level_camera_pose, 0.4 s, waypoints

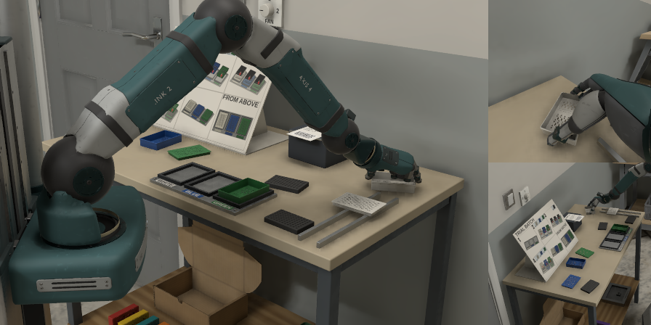R 336 556 1386, 15 73 67, 98 0 -21, 65, tips 15 -8 124, 15 101 125, 6 43 69. Base. Camera 581, 0 35 94, 100 0 0
R584639596515573567598500479065t500500500i500500500m500500500 B500500500

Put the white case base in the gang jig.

R583634597515573567598500479050t500505501i500494501
